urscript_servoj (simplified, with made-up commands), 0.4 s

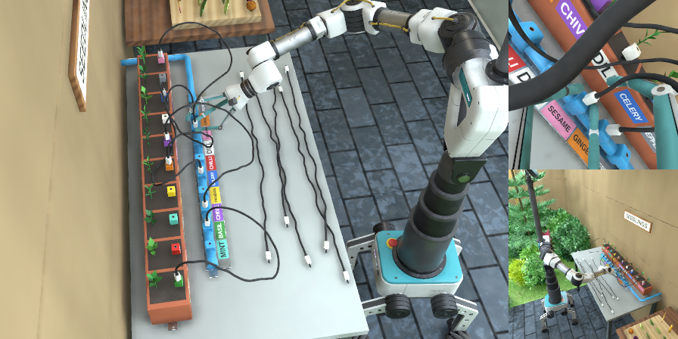R joints 63 50 -73 78 -136 25 -79, 807 -238 866, 83 20 -53, 41 -85 32, 40, tips 0 -23 199, 31 12 200, -19 13 199. Torso joints 359. Base. Camera 617 1095 2294, 0 -62 -78, -100 0 0
servoj([1.0930, 0.8645, -1.2800, 1.3663, -2.3674, 0.4429, -1.3792])
rq_move(197)
set_thumb([0.000, -0.023, 0.199])
set_index([0.031, 0.012, 0.200])
set_middle([-0.019, 0.013, 0.199])
set_torso([0.359])
set_base([0.000, 0.000, 0.0000])

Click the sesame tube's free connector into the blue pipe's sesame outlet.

servoj([1.0316, 0.8775, -1.1867, 1.3927, -2.3532, 0.4669, -1.2051])
rq_move(199)
set_thumb([0.000, -0.022, 0.199])
set_index([0.027, 0.010, 0.200])
set_middle([-0.021, 0.011, 0.200])
set_base([0.000, 0.000, -0.0001])
